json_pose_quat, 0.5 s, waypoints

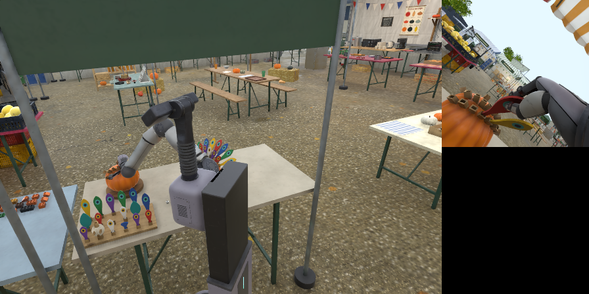R 624 -187 255, 60 -41 -68, 51 -46 73, 0, tips 13 33 104, 21 43 106, 7 45 105, -8 36 47. Base. Camera -431 710 936, 39 -81 -43, -91 -41 -5
{"arm": {"position": [0.624, -0.187, 0.255], "rotation": [0.343, 0.832, 0.388, 0.201], "gripper": 0.000, "thumb": [0.013, 0.033, 0.104], "index": [0.021, 0.043, 0.106], "middle": [0.007, 0.045, 0.105], "ring": [-0.008, 0.036, 0.047]}, "base": [0.000, 0.000, 0.000]}

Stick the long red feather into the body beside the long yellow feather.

{"arm": {"position": [0.632, -0.193, 0.244], "gripper": 0.001, "thumb": [0.019, 0.064, 0.087], "index": [0.014, 0.024, 0.096], "middle": [0.004, 0.030, 0.096], "ring": [-0.008, 0.037, 0.047]}}
